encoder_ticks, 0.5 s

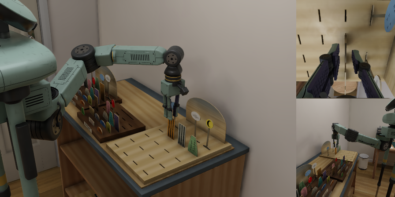R joints -36 108 84 95 72 94 39, 731 -120 142, 0 0 -100, 99 -16 0, 24. Torso joints 618. Base. Camera -196 -957 784, 62 66 -42, 73 -68 1
1635,3276,3005,3126,2864,3117,2495,24,618,0,0,2048

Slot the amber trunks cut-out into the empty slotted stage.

1632,3254,3028,3145,2888,3091,2487,0,618,0,0,2048
